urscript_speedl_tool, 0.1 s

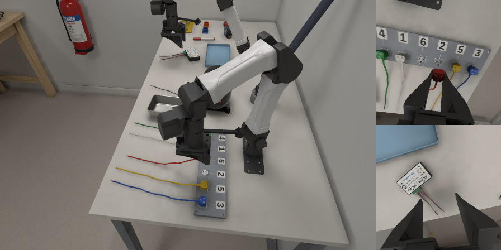R -32 581 1170, 5 100 -3, -18 -2 -98, 75. L 58 610 442, 2 100 0, -13 0 -99, 24. Camera 700, -1 72 70, 100 1 0

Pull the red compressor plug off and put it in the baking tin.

speedl(in_tool([0.000, 0.000, 0.000, 0.00, 0.00, 0.00]), a=5) # right
rq_move(0) # right
speedl(in_tool([-0.010, -0.001, -0.029, 0.00, 0.00, 0.00]), a=5) # left
rq_move(206) # left
